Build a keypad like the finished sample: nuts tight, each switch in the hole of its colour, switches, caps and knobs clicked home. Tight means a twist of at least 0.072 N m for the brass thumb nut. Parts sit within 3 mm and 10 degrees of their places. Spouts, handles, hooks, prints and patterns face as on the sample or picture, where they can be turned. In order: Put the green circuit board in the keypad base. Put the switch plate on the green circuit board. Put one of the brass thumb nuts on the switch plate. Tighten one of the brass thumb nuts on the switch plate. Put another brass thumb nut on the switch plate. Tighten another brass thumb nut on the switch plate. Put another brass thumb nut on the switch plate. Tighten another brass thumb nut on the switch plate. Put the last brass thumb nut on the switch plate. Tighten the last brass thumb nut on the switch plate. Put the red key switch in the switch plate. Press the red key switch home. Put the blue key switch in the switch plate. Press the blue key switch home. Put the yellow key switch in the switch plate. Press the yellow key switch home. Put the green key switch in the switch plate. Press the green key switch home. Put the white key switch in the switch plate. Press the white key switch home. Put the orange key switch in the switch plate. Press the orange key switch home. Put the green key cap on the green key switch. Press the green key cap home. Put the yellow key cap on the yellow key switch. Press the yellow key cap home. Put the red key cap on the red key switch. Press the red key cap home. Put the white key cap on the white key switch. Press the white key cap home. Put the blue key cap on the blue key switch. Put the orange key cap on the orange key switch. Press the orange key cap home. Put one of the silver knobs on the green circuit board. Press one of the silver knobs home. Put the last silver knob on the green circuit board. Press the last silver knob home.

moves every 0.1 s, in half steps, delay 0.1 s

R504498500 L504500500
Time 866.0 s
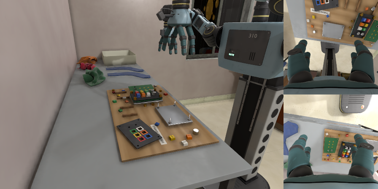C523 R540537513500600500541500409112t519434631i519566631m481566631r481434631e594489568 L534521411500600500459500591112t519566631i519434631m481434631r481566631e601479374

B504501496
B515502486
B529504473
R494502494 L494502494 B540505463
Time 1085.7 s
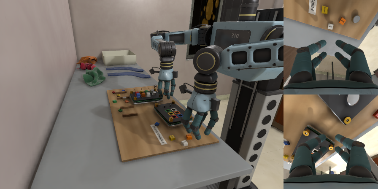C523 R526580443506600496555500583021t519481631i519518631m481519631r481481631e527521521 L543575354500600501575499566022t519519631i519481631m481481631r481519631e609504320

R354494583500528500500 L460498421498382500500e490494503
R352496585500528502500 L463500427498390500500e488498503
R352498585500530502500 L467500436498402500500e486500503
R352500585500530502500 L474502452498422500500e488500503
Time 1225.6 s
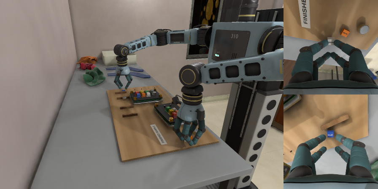C523 R472589495501600507401500515022t519481631i519519631m481519631r481481631e533520535 L541586365503600494586501551011t519515631i519487631m481494630r481506630e597509323

L509444594500420500500
L508460614500412500500
L507474624500410500500
L505486628502410500500
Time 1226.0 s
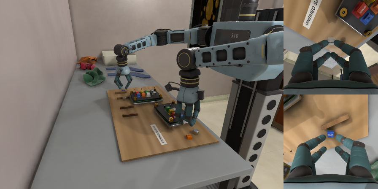C523 R472589495501600507401500515022t519481631i519519631m481519631r481481631e533519534 L542578382505600496553501585011t519515631i519487631m481494630r481506630e588505328

L504494630502410500500e418490564
L502500630502410500500e423490566
L501502626502412500500e425494574
L501504616502420500500e435496571
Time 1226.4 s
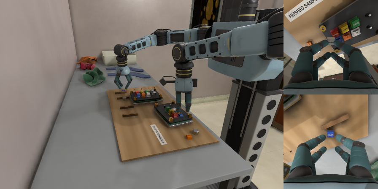C523 R472589495501600507401500515022t519481631i519519631m481519631r481481631e533519534 L542577403507600499504501600011t519515631i519487631m481494630r481506630e575503339

L499508598502430500500e447502564
L500512576502446502500
L500514552502460502500
L500516530502476502500
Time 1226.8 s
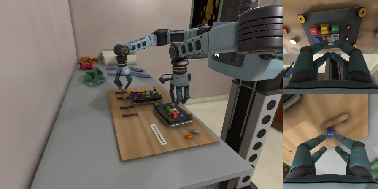C523 R472589495501600507401500515022t519481631i519519631m481519631r481481631e533519534 L542579418507600501470501595011t519515631i519487631m481494630r481506630e567504349

L501514514
L502512504
L502508500
L502506498
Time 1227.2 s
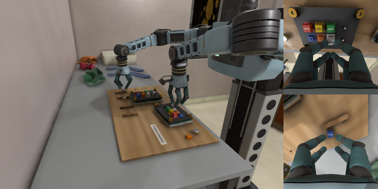C523 R472589495501600506401500515022t519481631i519519631m481519631r481481631e533519534 L542581420506600502465500594011t519515631i519487631m481494630r481506630e566505350

L502504498
hold
hold
hold
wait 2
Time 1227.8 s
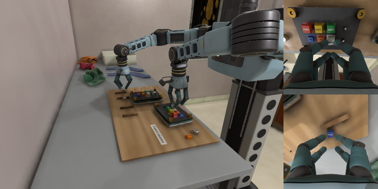C523 R472589495501600506401500515022t519481631i519519631m481519631r481481631e533519535 L542582420506600502465500594011t519515631i519487631m481494630r481506630e566505350

L504500498
L504500496
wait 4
L504502500500502500500
L506504502
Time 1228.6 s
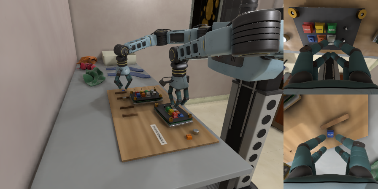C523 R472589495501600506401500515022t519481631i519519631m481519631r481481631e533519535 L542582419506600502465500594011t519515631i519487631m481494630r481506630e566505350

L506506500
L504506500
L504506500
L504506500
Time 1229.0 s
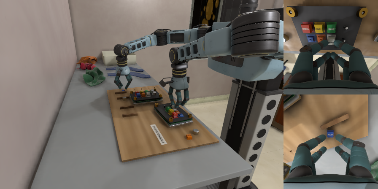C523 R472589495501600506401500515022t519481631i519519631m481519631r481481631e533519535 L542583420506600502466500594011t519515631i519487631m481494630r481506630e566506350

hold
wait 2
Lt500498499i500503499m500502499r500498499
Lt499500500i500501500m500501500r500501500
L502500498t500502500i500498500m500498500r500502500
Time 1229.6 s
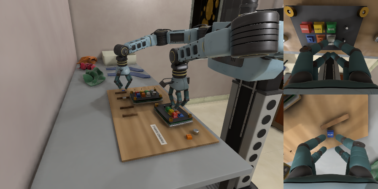C523 R472589495501600506401500515022t519481631i519519631m481519631r481481631e533519534 L542584420506600502466500594012t519515631i519487631m481493630r481507630e566506350

Lt500504500i500496500m500496500r500504500
Lt500507500i500493500m500489500r500510500
Lt500506500m500489501r500510501
Lt500501500i500497500
